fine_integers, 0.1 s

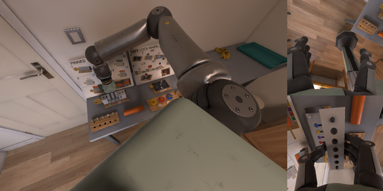R 523 -138 141, 0 0 -100, -94 34 0, 34, tips 0 -26 144, 23 26 146, 0 26 146, -23 26 146. L 454 322 430, 0 0 -100, 0 -100 0, 126, tips 0 76 145, 23 -74 147, 0 -74 147, -23 -74 147. Base. Head -41 56. Camera 109 -46 689, 42 -37 -83, -66 -75 0
52275,-13758,14085,-18038,25647,0,3376,0,-2571,14423,2303,2582,14615,0,2576,14601,-2303,2564,14640,45400,32200,42982,-31410,-5,38,12610,0,7574,14486,2303,-7404,14655,0,-7404,14655,-2303,-7404,14655,0,0,0,-7222,9718

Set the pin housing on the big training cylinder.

52768,-13923,14142,-18037,25645,-6,1880,0,-120,13434,2303,1119,14216,0,1208,14205,-2303,1099,14241,45387,32191,42993,-31403,-5,41,12610,0,7574,14486,2303,-7404,14655,0,-7404,14655,-2303,-7405,14655,0,-8,2,-7219,9714
